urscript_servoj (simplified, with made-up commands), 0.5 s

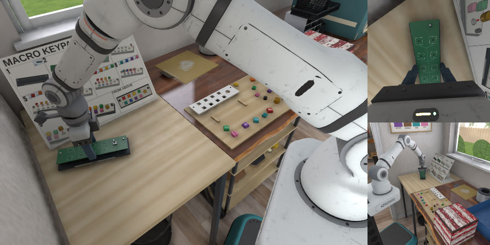R joints -11 55 80 0 45 -34, 690 117 36, 1 0 -100, 71 -71 1, 57. Torso joints 483. Base. Camera 202 366 577, 37 -61 -70, -87 -49 -4
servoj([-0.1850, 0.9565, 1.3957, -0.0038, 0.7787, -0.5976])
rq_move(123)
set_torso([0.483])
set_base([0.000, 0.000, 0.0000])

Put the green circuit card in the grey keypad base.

servoj([-0.1851, 0.9740, 1.3912, -0.0044, 0.7657, -0.5962])
rq_move(151)
set_base([0.000, 0.000, -0.0001])
